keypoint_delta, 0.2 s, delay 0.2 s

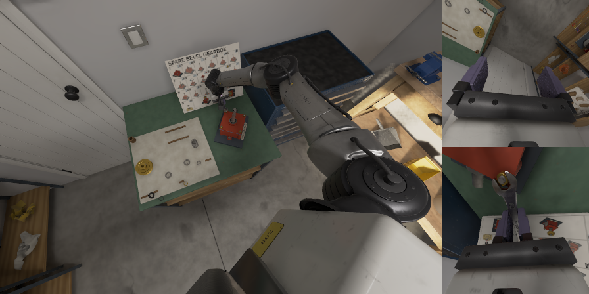R 5 694 565, 20 98 8, -93 22 -30, 13. L -510 195 -105, 0 100 0, -71 0 -71, 94. Base. Head -45 68. Camera 1628, 0 93 37, 100 0 0

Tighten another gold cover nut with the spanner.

R520498507461511487470501490 L500500500 B500500500
